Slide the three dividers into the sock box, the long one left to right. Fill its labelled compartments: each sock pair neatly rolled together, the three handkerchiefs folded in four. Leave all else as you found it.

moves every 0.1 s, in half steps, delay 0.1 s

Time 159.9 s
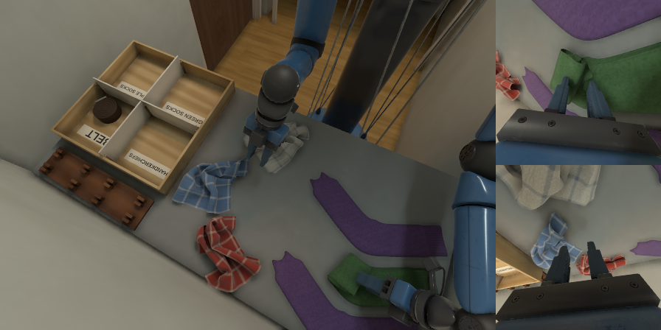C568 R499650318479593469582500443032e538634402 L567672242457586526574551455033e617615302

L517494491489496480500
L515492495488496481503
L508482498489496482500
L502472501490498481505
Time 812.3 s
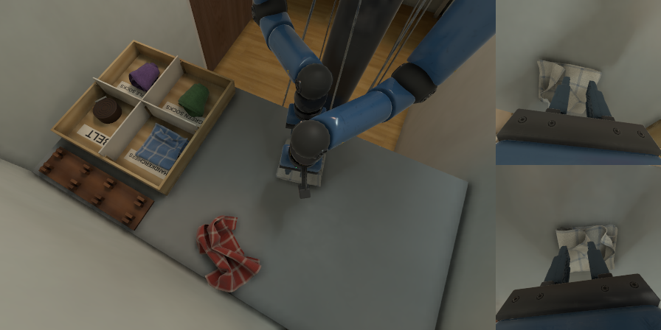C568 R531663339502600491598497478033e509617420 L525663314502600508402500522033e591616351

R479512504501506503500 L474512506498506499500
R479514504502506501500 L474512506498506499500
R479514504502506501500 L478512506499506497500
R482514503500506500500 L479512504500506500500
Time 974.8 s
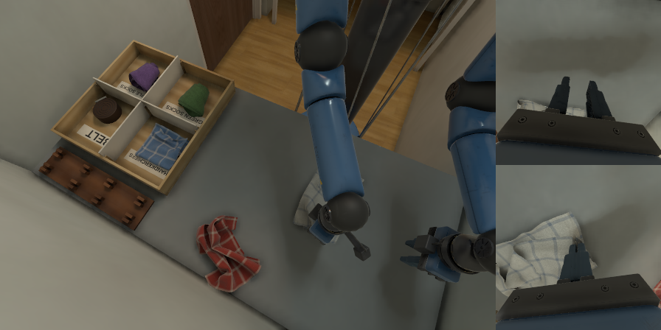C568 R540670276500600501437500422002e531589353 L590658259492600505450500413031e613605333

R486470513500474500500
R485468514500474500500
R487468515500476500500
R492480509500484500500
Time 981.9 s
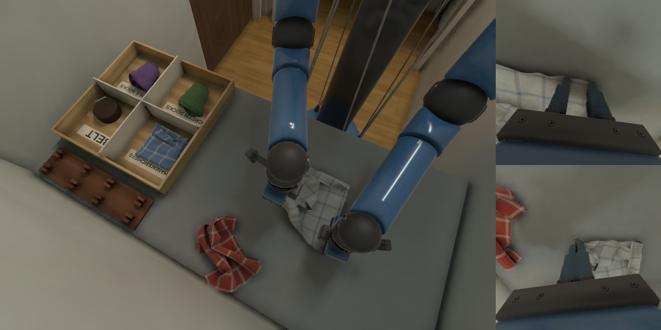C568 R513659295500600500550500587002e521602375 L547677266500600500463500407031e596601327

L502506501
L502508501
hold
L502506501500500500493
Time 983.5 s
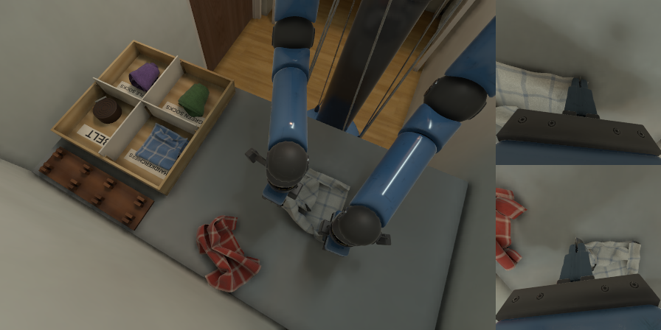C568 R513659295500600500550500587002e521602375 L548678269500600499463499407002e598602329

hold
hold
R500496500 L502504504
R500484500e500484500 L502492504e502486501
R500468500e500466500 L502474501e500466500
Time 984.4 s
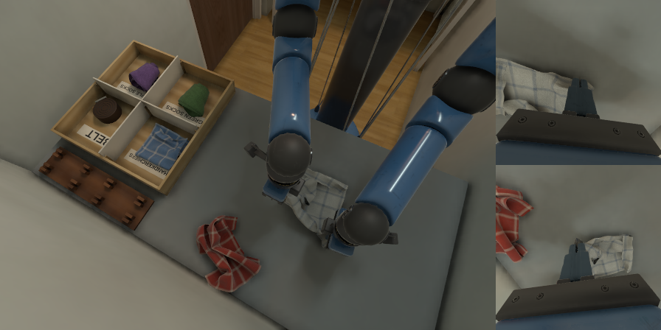C568 R513648295500600499550501587002e521591375 L548667269500600500463500407002e598592330

R500462500e500460500 L502462501e500460500
R500460500e500460500 L500462500e500460500
R500460500e500460500 L500460500e500460500
R500466500e500460500 L500466500e500460500
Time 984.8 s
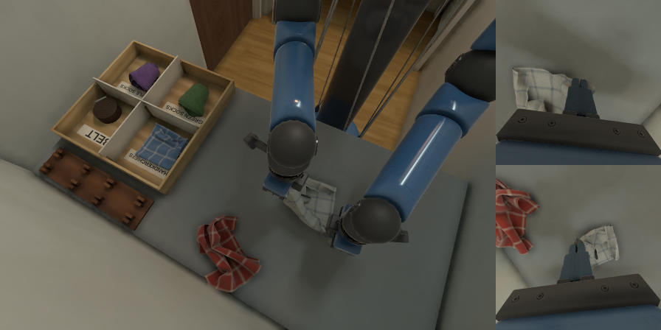C568 R513639295500600500550500587002e521582375 L548659269500600500463500407002e598583330

R500478500e500464500 L500478500e498462499
hold
hold
hold
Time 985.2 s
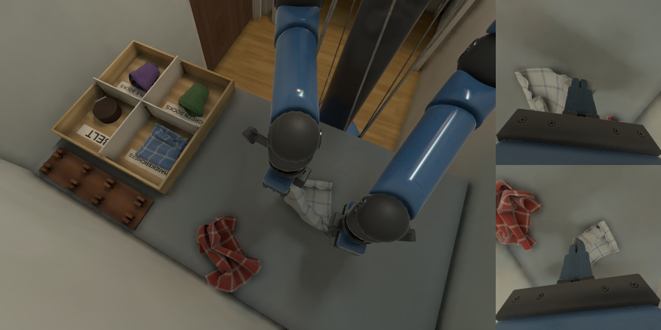C568 R513635295500600500550500587002e521578375 L549655269500600500463500407002e598578329

R500498500
hold
L501496503
R499502502 L507484504497502501500
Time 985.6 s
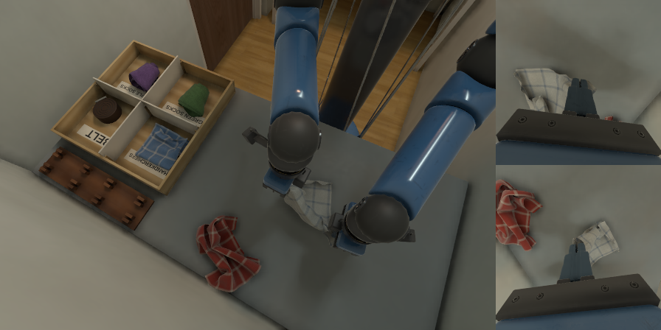C568 R513635295500600500550500587002e521578375 L548655269500600500463500407002e598578329

R498506503497498501500 L515468506497506501500
R499506506 L519462511497508501500
R499504509496498502500 L519460511496508502500
R501502510 L521460512496508502500
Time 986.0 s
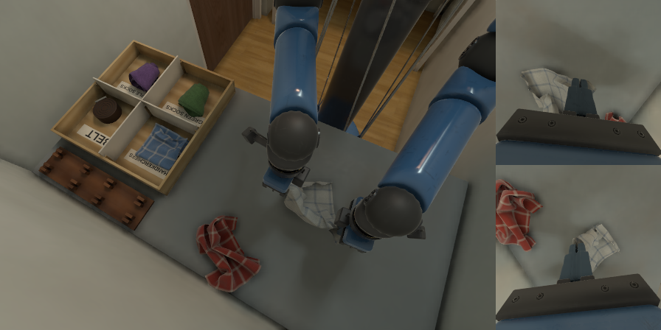C568 R513636296499600498549502587002e521579377 L552648271499600498459498409002e603581335

R503500511497498501500 L522458515497508501500
R503500511497498501500 L520458516497508501500
R505500512496498502500 L520460516497508501500
R507492516496500502500 L522458517497506501500
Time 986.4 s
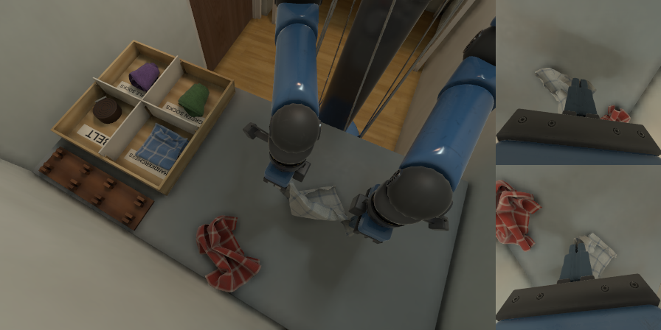C568 R513637298498600496548504588002e522580381 L556639274497600495453495412002e608582340

R509482521496502502500 L522456517496502502500
R511468525494502503500 L525456521494502503500
R514458531494500503500 L525454524494502503500
R517450535495500504500 L524454526494500503500
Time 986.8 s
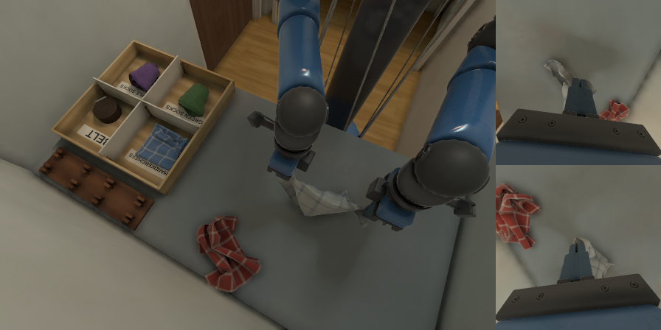C568 R515632303496600492549509587002e523582389 L561629278495600491451490413002e613583347

R517446538495502504500 L524456526495500501500
R517448538495502504500 L524460526496502502500
R517456535496500502500 L522464526495502504500
R518464533496500502500 L522468529494500503500
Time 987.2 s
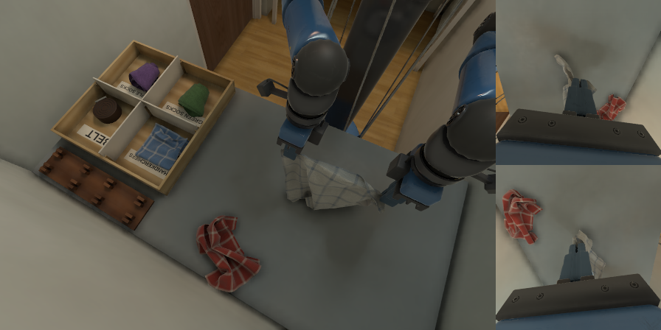C568 R519620311493599487549515586002e524583397 L567620284493599487451485414002e618584354

R517468535495500501500 L521470531495500501500
R518472536495500501500 L520472533496500502500
R517474535495500504500 L522474534496500502500
R517476535495500504500 L522476534496500502500
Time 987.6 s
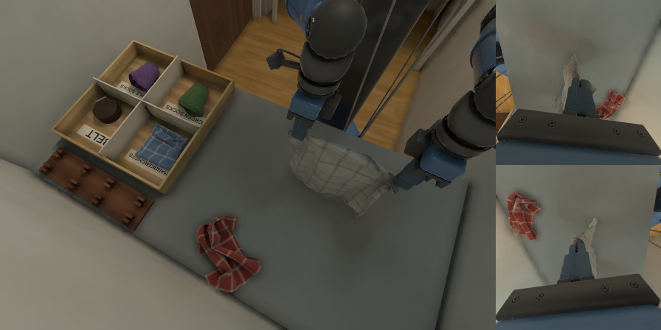C568 R523613319491598483549519585002e524584404 L571613291490598483451481415002e624583361

R517478535496500502500 L520480533495500501500
R516484532496500502500 L518484529495500501500
R516488528496500502500 L517488526496500502500
R514492524 L516492523496500502500
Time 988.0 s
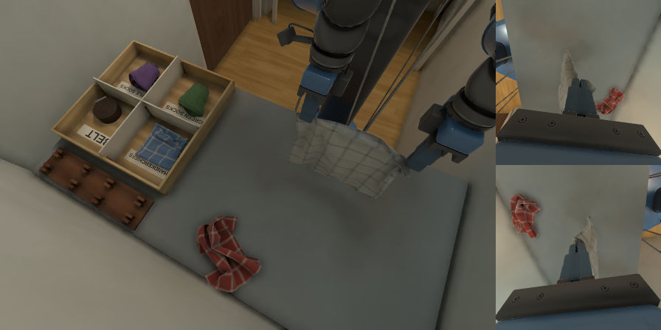C568 R527609326489597480548523584002e523583412 L576609298489597480452477416002e630581368

R512496523499500502500 L515494522
R510496522 L513496521497500501500
R509498521499500502500 L512498519
R510498519 L511500518
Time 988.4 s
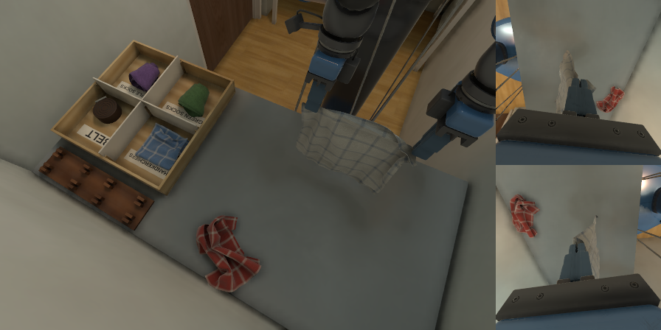C568 R530608331488597478548525584002e522583416 L579608303487597478452475416002e635579373

R509498517 L510498515
R506500510500500500500 L507498508
hold
hold
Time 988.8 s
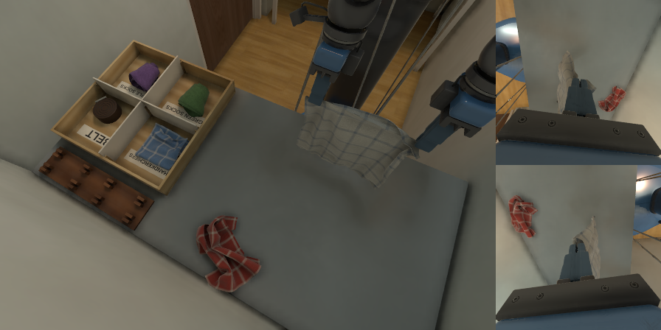C568 R531608334487597478548526584002e521583418 L580607306487597478452474416002e637578375

hold
hold
hold
hold
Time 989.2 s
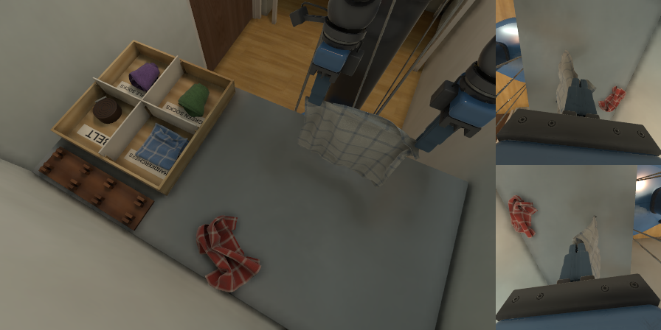C568 R531608334487597478548525584002e521583418 L580608306487597478452475416002e637579375

hold
hold
hold
hold
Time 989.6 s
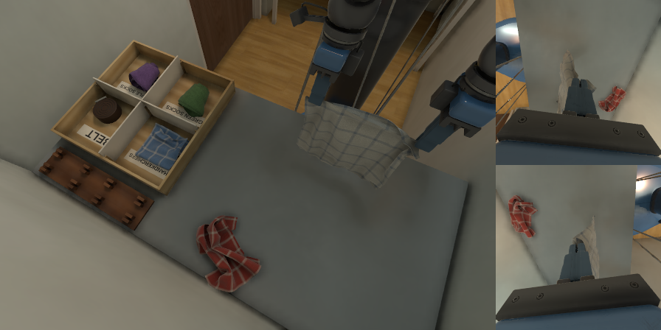C568 R531608334487597478548525584002e521583418 L580608306487597478452475416002e637579375

hold
hold
hold
hold
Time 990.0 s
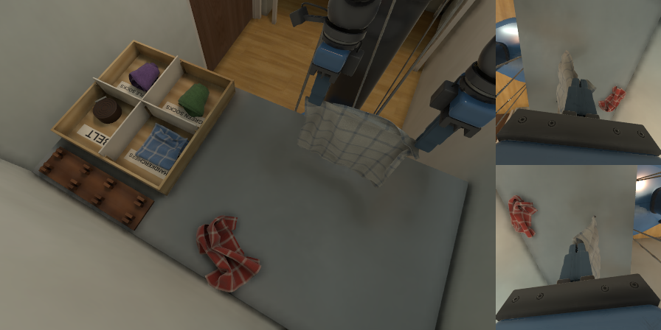C568 R531608334487597478548525584002e521583418 L580608306487597478452475416002e637579375

hold
hold
hold
hold
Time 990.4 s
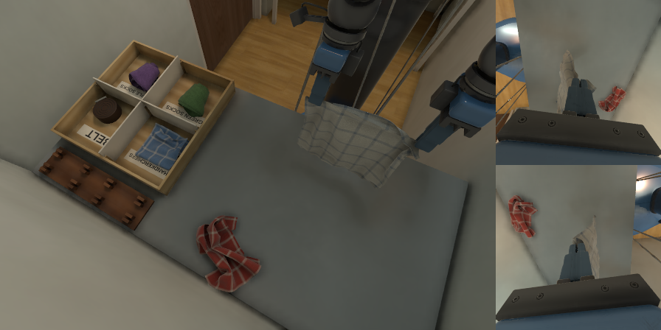C568 R531608334487597478548525584002e521583418 L580608306487597478452475416002e637579375

hold
R499502502 L500502500
R498514499501500498500 L501516498
R497528498504500498500 L499530497504500498500
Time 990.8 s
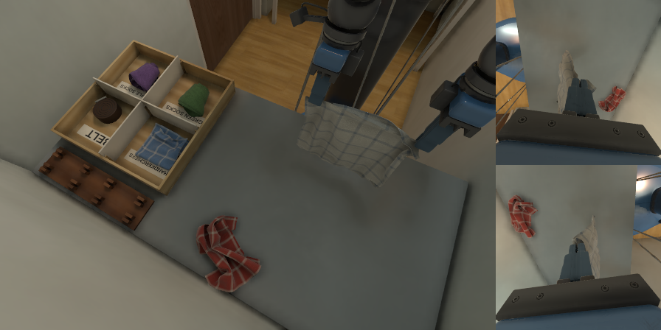C568 R531608334488597478548525584002e521583418 L580608306487597478452474416002e638578375

R496534495505500499500 L499536495
R493534492505500499500 L497534489504500498500
R493534489504500498500 L496534486505500496500
R492532486505500496500 L493532484505500496500
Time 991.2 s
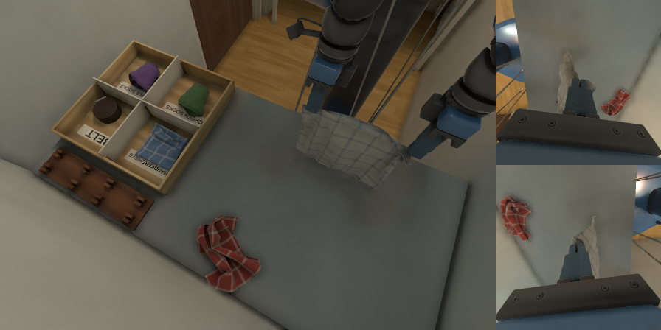C568 R530616332490598482549521585002e522583418 L579616304489598481451478415002e635579374

R488530481506500497500 L490530481506500497500
R484530477506500497500 L488530477507500495500
R482530471507500495500 L485530470507500495500
R480530467509500496500 L481528466507500495500
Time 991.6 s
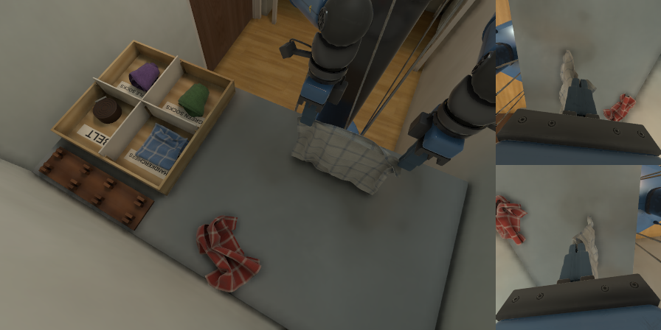C568 R528622328493599486549516586002e523583412 L577623300492599486451484414002e630581368

R478528466506500497500 L482528464505500496500
R480528467504500498500 L482528464504500498500
R480530467503500499500 L481528466504500498500
R480528467504500500500 L482528467502500497500
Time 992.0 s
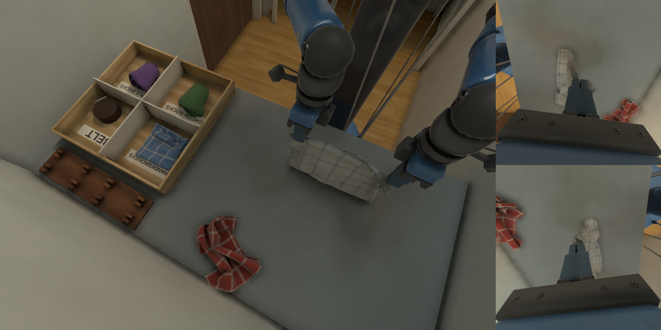C568 R524629320495599491550510586002e524584404 L573629292494599491450489414002e623583360

R480528467505500499500 L483528465502500497500
R480528467504500498500 L482526464504500498500
R480526467 L481524466504500498500
R480524467503500499500 L482524467
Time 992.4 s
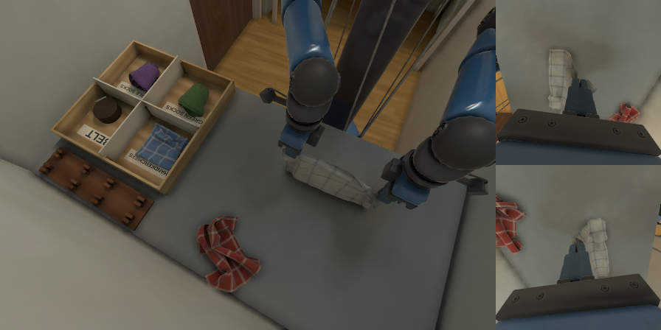C568 R519635313497600494550507586002e524583396 L568635285496600494450493414002e617584352

R480522467503500499500 L482524467502500497500
R480522470504500498500 L484522468504500498500
R480522470 L484520468
R480522470503500499500 L484522468501500498500
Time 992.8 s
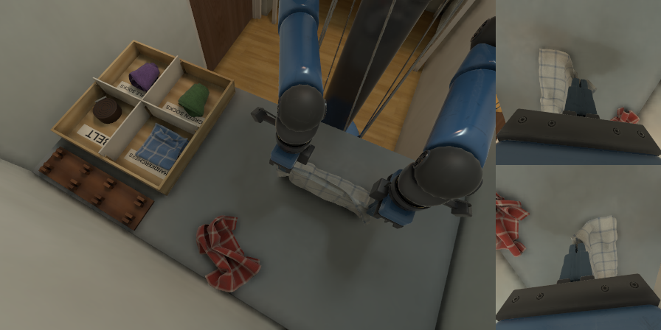C568 R515640306499600496550504587002e522582387 L565641278497600496450496413002e612583345

R482520471503500499500 L483520469502500497500
R480520470503500499500 L482518467504500498500
R480520470503500499500 L484518468
R484516472503500499500 L487516471501498498500
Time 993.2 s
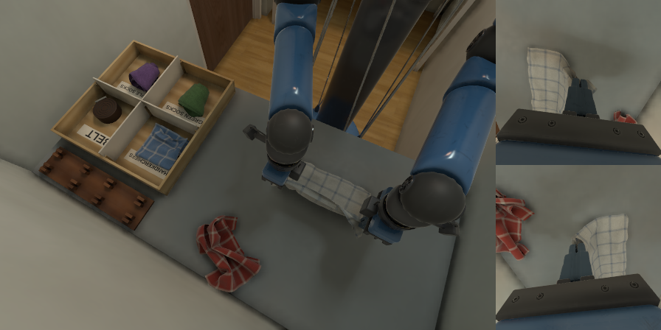C568 R511645300500600498550502587002e521579379 L561645271499600499450498413002e607582337

R489508482503500499500 L491510483501500498500
R496502495 L497502494
hold
R500500504
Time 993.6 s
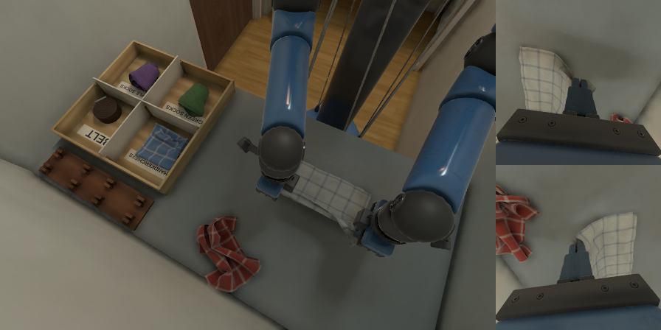C568 R510647296500600500550500587002e520578375 L559647268499600500450499413002e605581334

hold
hold
R501506503 L504504500497498501500
R503512506 L509510501495498501500
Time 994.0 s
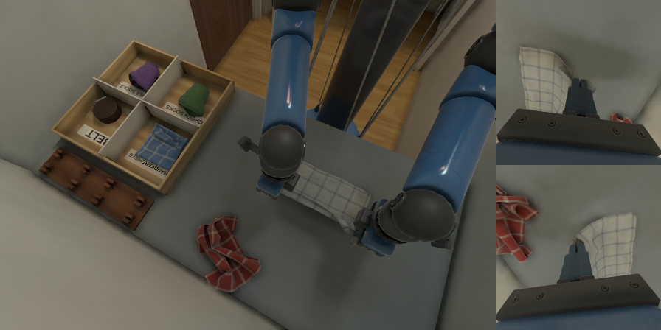C568 R510647297500600500550500587002e520578375 L559647268499600499450499413002e605581335

R506516510 L511514504495500501500
R506518513 L511514509494500503500
R509522517 L512518511490500506500
R510524519 L514524515487500506500
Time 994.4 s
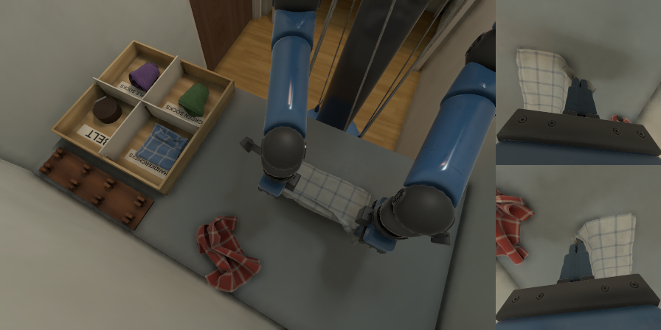C568 R511651298500600500550500587002e521579377 L561650270497600495451494413002e608582339

R509526524 L516526521487500506500
R510528527 L517528522484500507500
R510530527 L517528522484500507500
R512530528 L516528523484500507500
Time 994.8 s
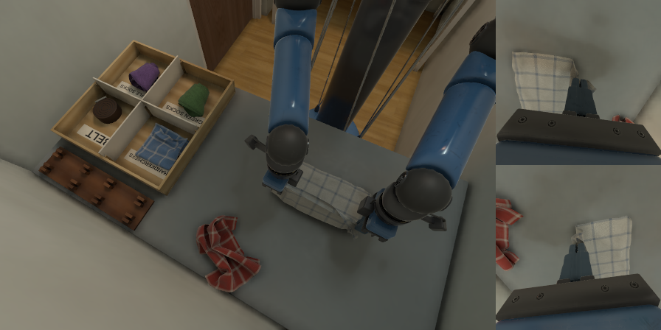C568 R514656303500600499550500587002e522580381 L564656274491598485451482415002e615583349

R512528528 L516528523487500506500
R512528528 L518528524487500506500
R512528528 L516526523484500507500
R512524528 L516524523484500507500
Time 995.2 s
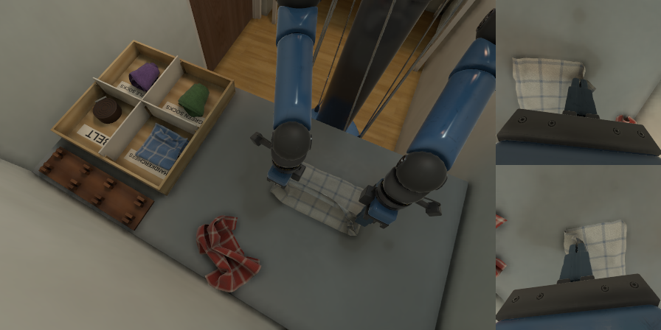C568 R517663308500600500550500587002e523581385 L567663280485596475452471417002e621583357

R510522527 L517522522487500506500
R509522524 L516520521491500504500
R509520524 L514518520491500504500
R509520524 L513518517491498504500
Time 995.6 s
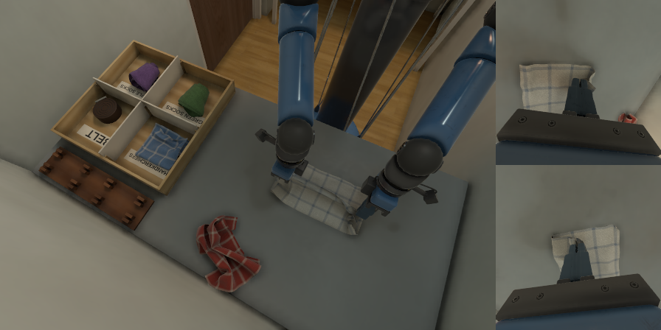C568 R520667313500600499550500587002e523582389 L570667285481593468454462420002e626583363

R509518524 L515518518491498504500
R509516521 L513516517491500504500
R507514520 L512514519492500502500
R507514520 L512510516492500502500
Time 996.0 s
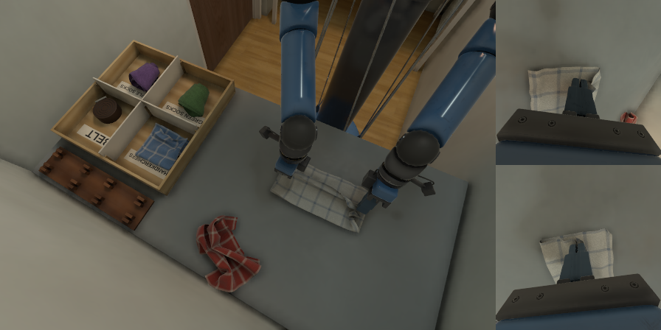C568 R522671317500600499550500587002e524582392 L572671289478590462456456422002e629582367

R504508514 L508506509
L505502503497500501500
hold
hold
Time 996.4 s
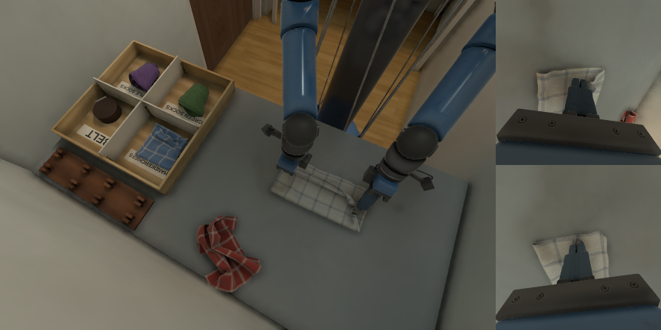C568 R523672319500600499550500587002e524583393 L573672291476588459456453423002e631581369

R496482491499498497500 L501502498508500493500
R495464481495498493500 L501504498518500489500
R496460479493500492500 L499504497521500487500
R497464482496500491500 L501506498521500484500
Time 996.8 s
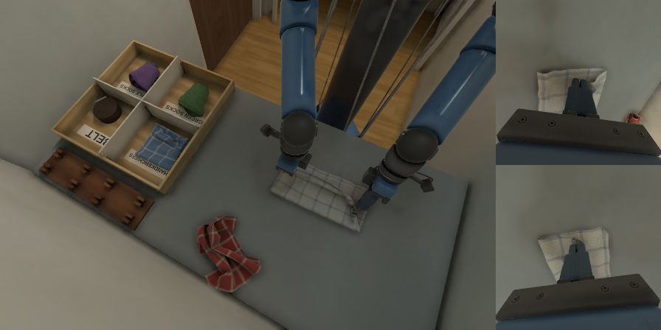C568 R523667316504600497549501587002e523583394 L573673291480592467454462420002e627582365

R496472486496500491500 L503504499520500486500
R499482490494500490500 L502504501521500487510
R500490496 L503504499520500486509
R498496499 L503504499519500488519
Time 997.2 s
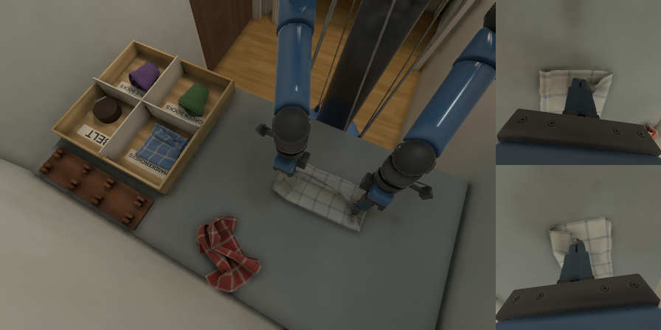C568 R523662313511599493550500587002e523583394 L573674290489598482451479415002e622583359

L501504498518500489500
L498502499515500490518
L500502500515500490500
L501500503515500490500
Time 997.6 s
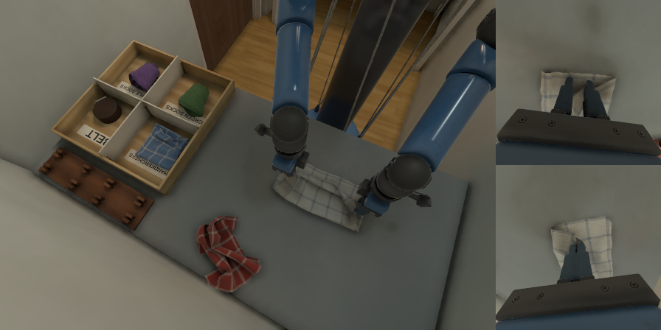C568 R522662313511599493550500587002e523583394 L573675290497600494450493414030e617584352

L506500506
L510500510503500499500
L517500519
L523498527
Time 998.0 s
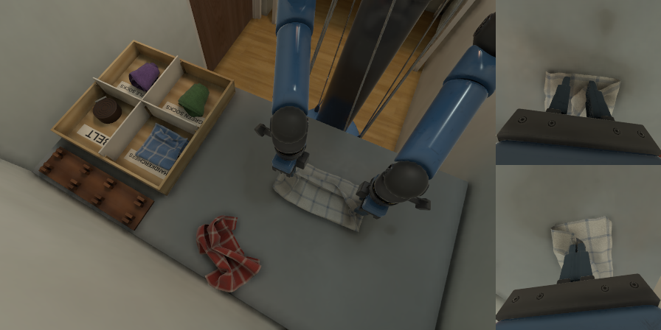C568 R522662313511599493550500587002e523583394 L574675292500600499450500413030e617584352

L527500534
L527500534
L525500533
L521498531500496500500
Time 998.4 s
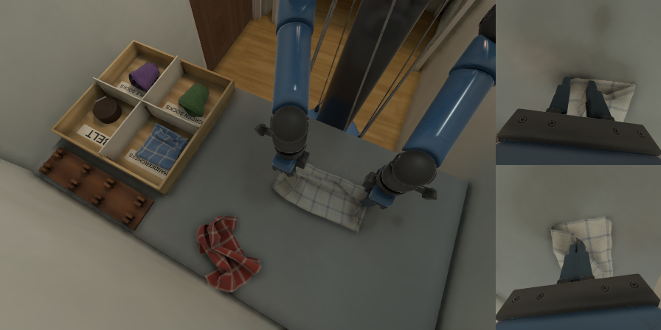C568 R522662313511599493550500587002e523583394 L580675299500600499450500413030e623583360

L515486530500484500500
L510472531500474500503
L504466530500468500500
L498466527500466500500
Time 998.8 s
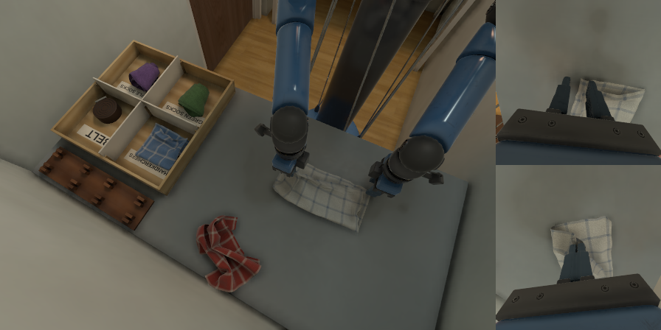C568 R522662313511599493550500587002e523583394 L583671306500600499463499407031e628582366

L492478521501464498500
L488492514503462499500
L485498510502462501500
L482498511500462500500
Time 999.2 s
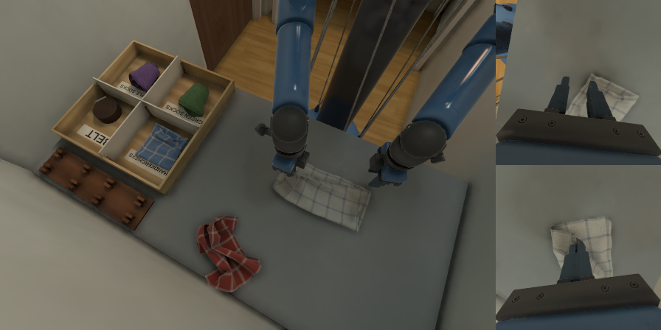C568 R522662313511599493550500587002e523583394 L581667310501600500490500400033e630582367

L481498512500462500500
L483498513500464500500
L482498515500464500500
L479498513500462500500
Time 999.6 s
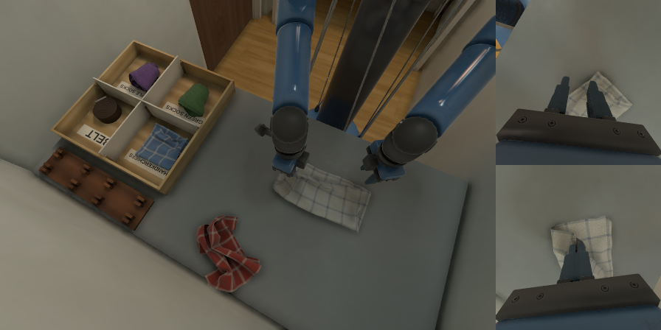C568 R522662313511599493550500587002e523583394 L577666313501600500519500402033e631582365

L478498515502462501500
L477498516502462501500
L475498515500462500500
L473498514500462500500
